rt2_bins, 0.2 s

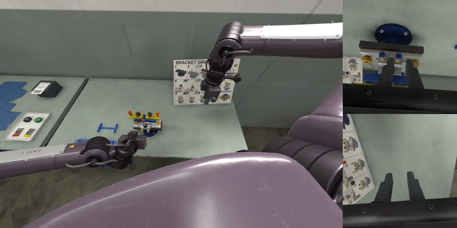R 427 -299 232, 0 0 -100, -94 33 0, 25. L 394 67 123, 65 -22 -73, 32 95 0, 21. Base. Camera 122 -22 678, 52 -16 -84, -30 -96 0

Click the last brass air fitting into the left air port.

0 128 128 128 128 128 128 196 126 141 138 132 143 127 117 128 128 128
